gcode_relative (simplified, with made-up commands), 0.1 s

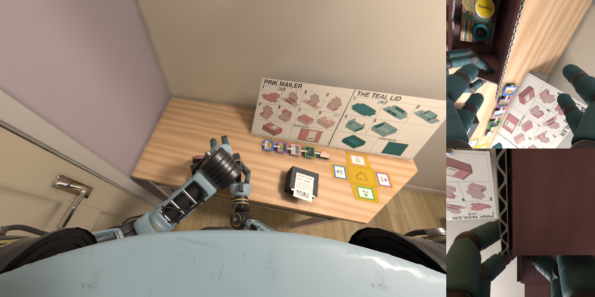R 410 -72 108, 100 -1 0, 1 100 -3, 0, tips 18 -7 130, 19 5 131, -19 6 130, -19 -7 131. L 383 -1 273, 58 -3 -82, 80 25 55, 87, tips 19 52 131, 19 -52 131, -19 -52 131, -19 52 131. Base. Head 0 60. Camera 118 0 775, 50 0 -87, 0 -100 0

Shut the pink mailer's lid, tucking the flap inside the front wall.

T1 G91 G1 X0.4 Y-0.2 Z-0.2
T2 G91 G1 X9.6 Y-4.8 Z0.4 A1.4 B1.3 C-2.3 S87.6
